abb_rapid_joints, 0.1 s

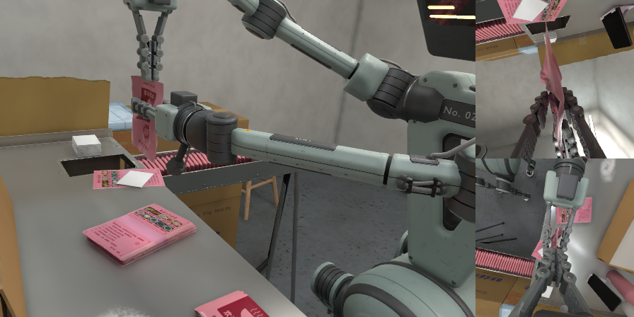R joints 123 43 -102 59 105 -111 -76, 613 -370 1019, 0 0 -100, 100 3 0, 2. L joints 87 -6 -92 56 2 24 -95, 614 -381 954, 7 -100 -2, 100 7 0, 26. Torso joints 235. Camera 891 308 1121, -56 -76 -34, -82 56 9
T_ROB_R: MoveAbsJ [122.7,43.2,-101.9,59.1,105.2,-111.4,-75.5], vmax, fine, tool0;
T_ROB_R: g_MoveTo 1.6;
T_ROB_L: MoveAbsJ [87.1,-6.4,-91.8,56.1,2.5,23.5,-94.8], vmax, fine, tool0;
T_ROB_L: g_MoveTo 26.2;
Set_torso [235.1];

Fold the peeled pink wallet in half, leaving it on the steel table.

T_ROB_R: g_MoveTo 0.4;
T_ROB_L: MoveAbsJ [87.0,-9.1,-91.7,52.6,2.2,24.4,-94.6], vmax, fine, tool0;
T_ROB_L: g_MoveTo 0.2;
